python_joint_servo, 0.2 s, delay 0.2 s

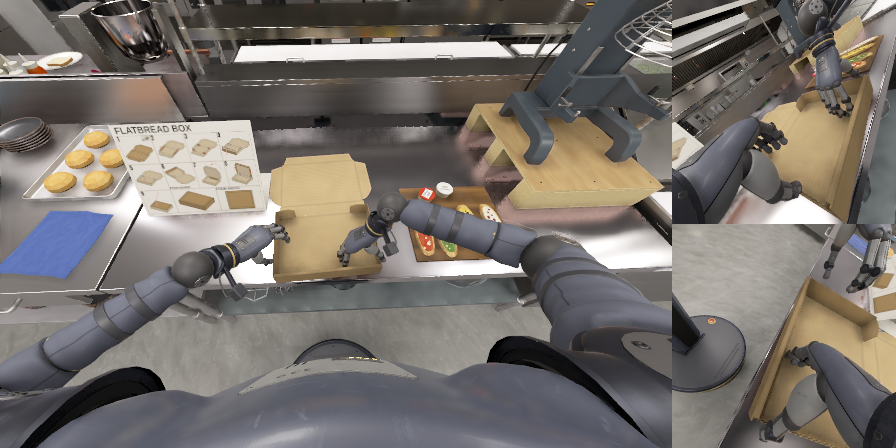R joints 44 38 -72 100 72 -69 -29, 394 -106 34, -17 -24 -95, 5 97 -25, 96, tips 15 -13 122, 22 106 124, 3 104 125, -13 107 122, -28 104 102. L joints 4 55 -39 122 37 -27 11, 420 138 96, 22 -29 -93, -70 62 -36, 58, tips 15 -10 125, 21 -83 125, 4 -83 125, -13 -84 121, -28 -85 110. Torso joints 868. Base. Head -4 57. Camera 119 -6 676, 54 -4 -84, -7 -100 0
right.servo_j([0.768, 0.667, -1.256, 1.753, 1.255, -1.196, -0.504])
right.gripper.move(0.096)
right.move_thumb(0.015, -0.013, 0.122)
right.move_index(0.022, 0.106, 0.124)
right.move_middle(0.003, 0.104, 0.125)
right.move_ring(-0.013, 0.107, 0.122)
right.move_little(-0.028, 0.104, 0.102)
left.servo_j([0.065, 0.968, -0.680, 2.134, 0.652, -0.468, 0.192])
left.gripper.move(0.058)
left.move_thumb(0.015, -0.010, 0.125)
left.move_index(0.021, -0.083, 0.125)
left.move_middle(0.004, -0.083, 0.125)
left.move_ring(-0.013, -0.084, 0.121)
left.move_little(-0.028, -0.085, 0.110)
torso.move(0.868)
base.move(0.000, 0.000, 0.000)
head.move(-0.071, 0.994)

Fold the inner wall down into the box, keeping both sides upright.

right.servo_j([0.773, 0.654, -1.268, 1.736, 1.253, -1.213, -0.508])
right.gripper.move(0.087)
right.move_thumb(0.012, -0.007, 0.123)
right.move_index(0.024, 0.104, 0.124)
right.move_middle(0.003, 0.101, 0.126)
right.move_ring(-0.013, 0.107, 0.121)
right.move_little(-0.028, 0.105, 0.102)
left.servo_j([0.030, 0.932, -0.640, 2.156, 0.591, -0.530, 0.238])
left.gripper.move(0.041)
left.move_thumb(0.015, -0.021, 0.125)
left.move_index(0.021, -0.071, 0.125)
left.move_middle(0.004, -0.071, 0.125)
left.move_ring(-0.013, -0.072, 0.121)
left.move_little(-0.028, -0.075, 0.110)
